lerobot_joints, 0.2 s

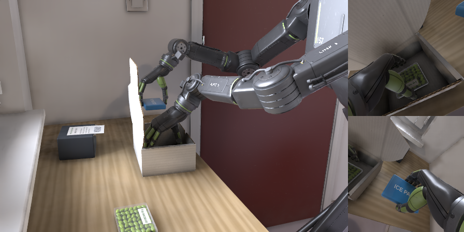R joints 34 38 -19 85 46 -70 7, 580 -309 122, -1 12 -99, 99 14 1, 71, tips 15 3 124, 21 89 125, 4 90 125, -13 90 122, -27 86 109. L joints 59 -2 -84 64 23 -69 84, 557 -90 39, 1 -10 -99, -99 -13 0, 96, tips 15 9 124, 21 -102 125, 4 -102 125, -13 -103 122, -28 -100 105. Torso joints 445. Base. Camera 614 893 458, -9 -95 -31, -100 9 -1
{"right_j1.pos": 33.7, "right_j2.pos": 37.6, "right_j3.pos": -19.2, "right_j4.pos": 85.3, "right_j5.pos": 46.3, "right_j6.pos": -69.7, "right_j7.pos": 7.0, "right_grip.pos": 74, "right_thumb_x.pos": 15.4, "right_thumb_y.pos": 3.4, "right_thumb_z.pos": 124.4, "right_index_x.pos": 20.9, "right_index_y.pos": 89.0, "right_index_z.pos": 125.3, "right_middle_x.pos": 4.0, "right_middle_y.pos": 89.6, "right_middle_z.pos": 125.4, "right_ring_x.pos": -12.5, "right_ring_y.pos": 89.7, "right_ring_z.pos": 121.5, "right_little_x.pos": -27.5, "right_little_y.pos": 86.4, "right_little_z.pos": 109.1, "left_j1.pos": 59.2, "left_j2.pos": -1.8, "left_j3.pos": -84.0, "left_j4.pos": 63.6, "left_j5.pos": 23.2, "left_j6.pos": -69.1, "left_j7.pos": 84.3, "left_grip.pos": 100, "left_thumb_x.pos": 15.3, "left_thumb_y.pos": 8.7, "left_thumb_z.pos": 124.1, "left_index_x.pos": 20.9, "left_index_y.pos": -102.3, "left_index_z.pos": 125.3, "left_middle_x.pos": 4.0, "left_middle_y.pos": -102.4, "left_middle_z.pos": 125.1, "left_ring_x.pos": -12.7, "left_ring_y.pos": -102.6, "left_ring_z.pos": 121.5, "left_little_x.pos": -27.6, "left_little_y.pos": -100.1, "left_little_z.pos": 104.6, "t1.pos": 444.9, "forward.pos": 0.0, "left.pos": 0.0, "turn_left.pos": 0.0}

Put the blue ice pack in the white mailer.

{"right_j1.pos": 33.7, "right_j2.pos": 37.6, "right_j3.pos": -19.2, "right_j4.pos": 85.4, "right_j5.pos": 46.3, "right_j6.pos": -69.7, "right_j7.pos": 7.0, "right_grip.pos": 59, "right_thumb_x.pos": 15.4, "right_thumb_y.pos": 14.4, "right_thumb_z.pos": 124.5, "right_index_x.pos": 20.8, "right_index_y.pos": 81.9, "right_index_z.pos": 125.5, "right_middle_x.pos": 4.0, "right_middle_y.pos": 86.3, "right_middle_z.pos": 125.3, "right_ring_x.pos": -12.5, "right_ring_y.pos": 88.7, "right_ring_z.pos": 121.6, "right_little_x.pos": -27.5, "right_little_y.pos": 87.3, "right_little_z.pos": 109.1, "left_j1.pos": 61.7, "left_j2.pos": -0.3, "left_j3.pos": -81.7, "left_j4.pos": 69.1, "left_j5.pos": 25.2, "left_j6.pos": -74.3, "left_j7.pos": 83.1, "left_grip.pos": 100, "left_thumb_x.pos": 15.3, "left_thumb_y.pos": 8.6, "left_thumb_z.pos": 124.4, "left_index_x.pos": 20.8, "left_index_y.pos": -101.7, "left_index_z.pos": 125.3, "left_middle_x.pos": 4.0, "left_middle_y.pos": -102.6, "left_middle_z.pos": 125.1, "left_ring_x.pos": -12.6, "left_ring_y.pos": -102.5, "left_ring_z.pos": 121.4, "left_little_x.pos": -27.8, "left_little_y.pos": -101.5, "left_little_z.pos": 103.8, "t1.pos": 445.0, "forward.pos": 0.0, "left.pos": 0.0, "turn_left.pos": 0.0}
